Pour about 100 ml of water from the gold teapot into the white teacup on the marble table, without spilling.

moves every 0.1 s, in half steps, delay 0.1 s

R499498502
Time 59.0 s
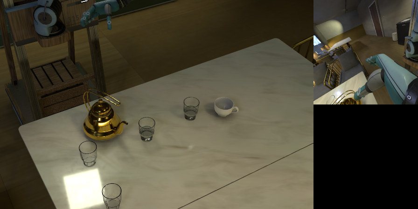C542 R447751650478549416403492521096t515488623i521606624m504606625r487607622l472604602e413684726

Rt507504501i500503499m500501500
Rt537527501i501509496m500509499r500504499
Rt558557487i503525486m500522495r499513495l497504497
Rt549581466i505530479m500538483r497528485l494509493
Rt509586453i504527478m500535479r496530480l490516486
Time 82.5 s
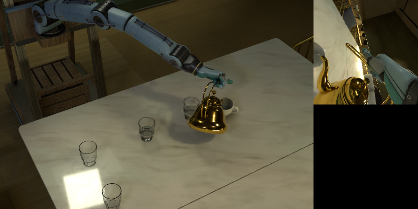C542 R579794590533570437592461504000t563597579i523546556m505544553r488542554l471547572e456749668

hold
hold
hold
hold
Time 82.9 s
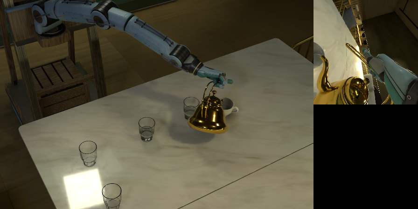C542 R579794590533570437592461505000t563597579i523546556m505544553r488542554l471547572e456749669

hold
hold
hold
hold
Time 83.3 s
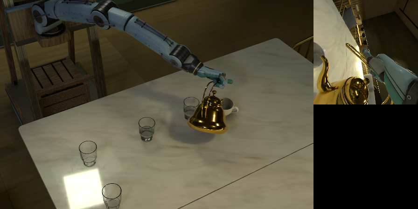C542 R579794590533570437592461505000t563597579i523546556m505544553r488542554l471547572e456749669

hold
hold
hold
hold
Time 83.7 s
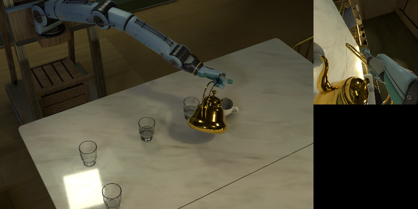C542 R579794590533570437592461505000t563597579i523546556m505544553r488542554l471547572e456749669

hold
R497492505
R497492505495500504500
hold
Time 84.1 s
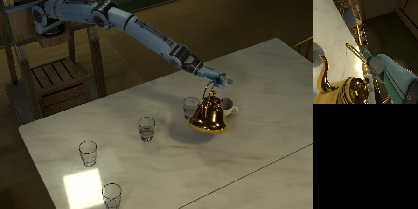C542 R579794590533570437592461505000t563597579i523546556m505544553r488542554l471547572e456749669

hold
R497492501499500502500
R494492499502500501500
R488496489512500495500
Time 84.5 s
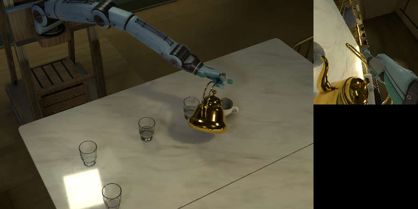C542 R579794591533570436592461505000t563597579i523546556m505544553r488542554l471547572e456749669

R480496478523500488500
R476500469530500482500
R476498469531500481500
R482494479521500487500
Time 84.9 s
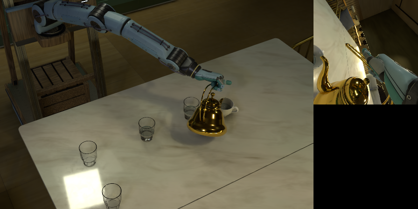C542 R577796587539575447588453499000t563597579i523546556m505544553r488542553l471547572e450753660

hold
R496490500
hold
hold
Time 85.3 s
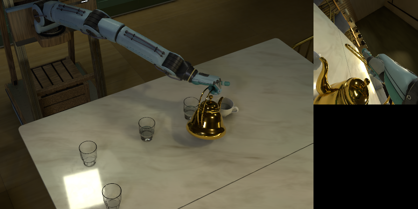C542 R576796585543577452586449495000t563596579i523546556m505544553r488542553l471547572e448755657

hold
hold
hold
hold
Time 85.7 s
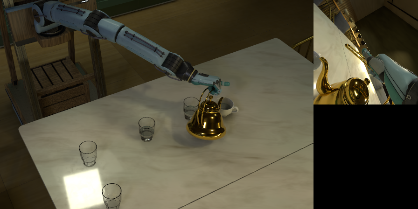C542 R575796585543577452586449495000t563596579i523546556m505544553r488542553l471547572e448755657

R500492504
hold
hold
hold
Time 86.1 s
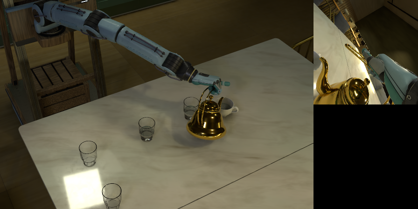C542 R576796585543577452586449495000t563596580i523546556m505544553r488542553l471547572e449755658

hold
hold
hold
hold
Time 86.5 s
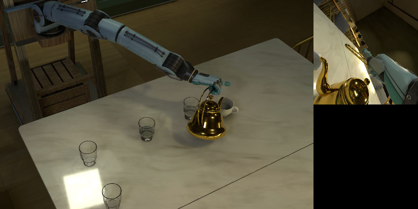C542 R576796585543577452586449495000t563596580i523546556m505544553r488542553l471547572e449755658

hold
hold
hold
hold
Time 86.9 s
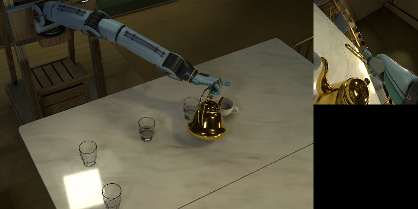C542 R576796585543577452586449495000t563596580i523546556m505544553r488542553l471547572e449755658

hold
hold
hold
hold
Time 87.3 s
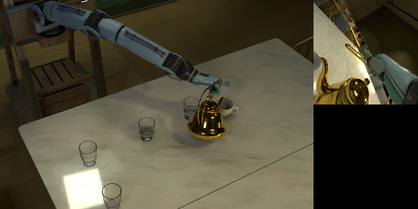C542 R576796585543577452586449495000t563596580i523546556m505544553r488542553l471547572e449755658

hold
hold
hold
hold
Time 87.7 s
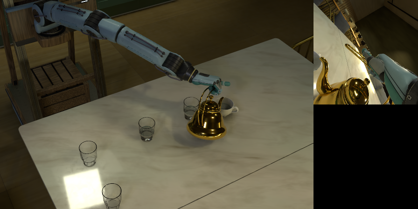C542 R576796585543577452586449495000t563596580i523546556m505544553r488542553l471547572e449755658

hold
hold
hold
hold
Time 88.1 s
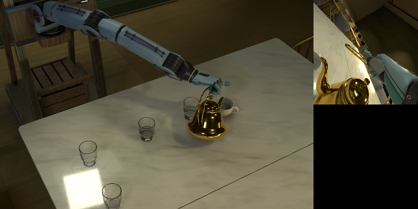C542 R576796585543577452586449495000t563596580i523546556m505544553r488542553l471547572e449755658

hold
hold
hold
hold
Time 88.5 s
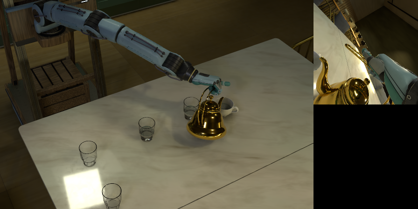C542 R576796585543577452586449495000t563596580i523546556m505544553r488542553l471547572e449755658

hold
hold
hold
hold
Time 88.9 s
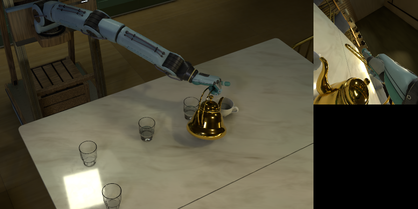C542 R576796585543577452586449495000t563596580i523546556m505544553r488542553l471547572e449755658

hold
hold
hold
hold
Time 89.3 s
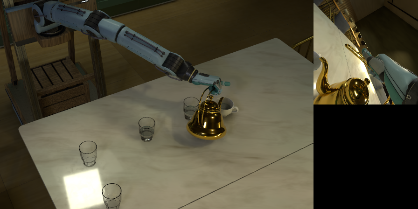C542 R576796585543577452586449495000t563596580i523546556m505544553r488542553l471547572e449755658

hold
hold
hold
hold
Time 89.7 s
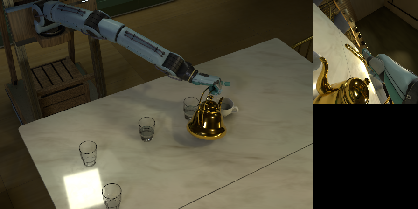C542 R576796585543577452586449495000t563596580i523546556m505544553r488542553l471547572e449755658

hold
hold
hold
hold
